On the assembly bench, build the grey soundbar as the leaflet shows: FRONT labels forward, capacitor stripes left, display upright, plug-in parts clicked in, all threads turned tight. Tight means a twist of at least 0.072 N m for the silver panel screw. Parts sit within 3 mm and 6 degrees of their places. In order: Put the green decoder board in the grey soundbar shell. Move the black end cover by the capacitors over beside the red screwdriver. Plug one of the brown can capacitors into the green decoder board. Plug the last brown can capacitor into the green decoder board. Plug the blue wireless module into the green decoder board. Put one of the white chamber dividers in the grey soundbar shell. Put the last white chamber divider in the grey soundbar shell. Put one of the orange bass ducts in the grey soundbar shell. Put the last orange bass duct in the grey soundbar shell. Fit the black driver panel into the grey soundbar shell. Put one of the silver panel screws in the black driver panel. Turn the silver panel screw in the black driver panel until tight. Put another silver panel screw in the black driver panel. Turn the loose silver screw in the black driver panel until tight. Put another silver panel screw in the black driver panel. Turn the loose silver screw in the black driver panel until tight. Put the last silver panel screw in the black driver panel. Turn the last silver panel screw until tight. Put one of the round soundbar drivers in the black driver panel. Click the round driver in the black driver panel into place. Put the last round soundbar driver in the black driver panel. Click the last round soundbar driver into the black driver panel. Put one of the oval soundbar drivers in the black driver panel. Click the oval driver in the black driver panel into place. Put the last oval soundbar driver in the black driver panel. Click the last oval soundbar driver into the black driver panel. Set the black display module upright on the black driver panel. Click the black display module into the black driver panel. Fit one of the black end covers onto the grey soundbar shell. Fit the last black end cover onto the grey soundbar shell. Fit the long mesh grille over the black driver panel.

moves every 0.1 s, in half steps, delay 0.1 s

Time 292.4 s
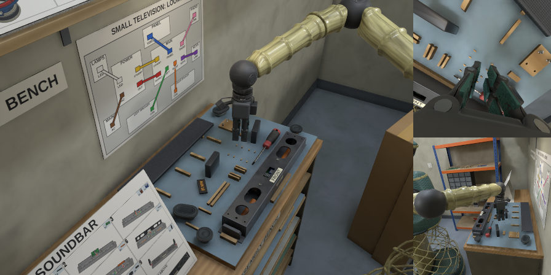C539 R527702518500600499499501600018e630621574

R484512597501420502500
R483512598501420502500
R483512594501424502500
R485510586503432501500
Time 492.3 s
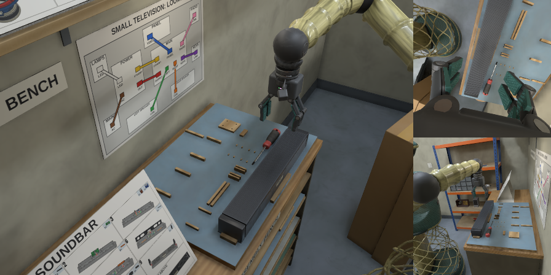C539 R553662476500600500416500555086e630603568

hold
hold
hold
hold
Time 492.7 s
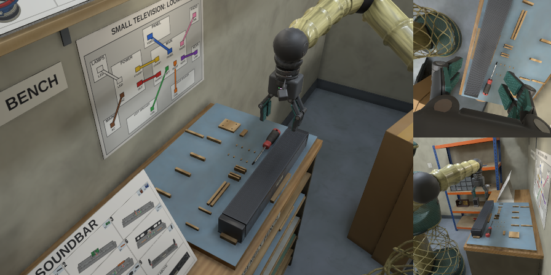C539 R553662476500600500416500555086e630603568

done
